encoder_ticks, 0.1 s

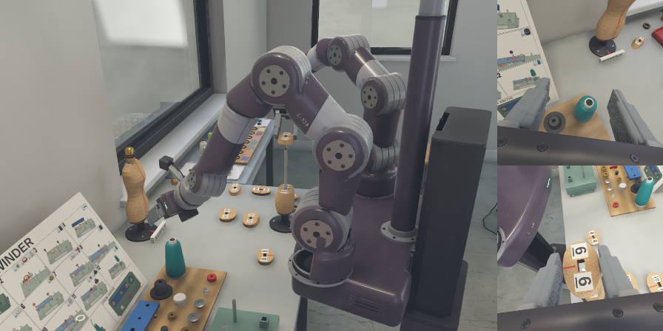R joints 32 -7 55 70 -150 -102 -143, 330 -230 313, -22 73 -65, 96 28 -1, 45. L joints 10 -11 42 121 134 27 23, 461 182 226, 74 -21 -64, -29 -96 -3, 73. Torso joints 696. Base. Camera -178 877 756, 46 -79 -41, -87 -49 -3
2418,1972,2677,2840,346,891,420,45,2157,1923,2530,3424,3577,2359,2311,73,696,0,0,2048

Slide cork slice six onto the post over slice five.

2418,1981,2684,2852,341,916,405,36,2157,1923,2535,3422,3581,2361,2307,73,697,0,0,2048
